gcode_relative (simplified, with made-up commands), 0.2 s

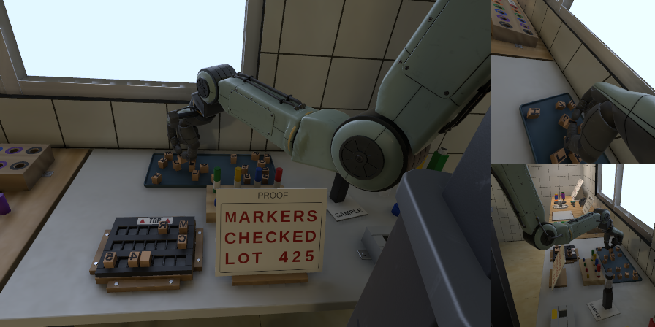R 392 478 49, -1 0 -100, 63 78 0, 2, tips 22 41 129, 24 70 131, 8 54 76, -13 52 68. Base. Camera -239 199 470, 83 14 -54, 22 -97 8

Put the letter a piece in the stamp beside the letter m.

G91 G1 X8.9 Y-16.3 Z0.4 A0.1 B-0.1 C-12.3 S0.0
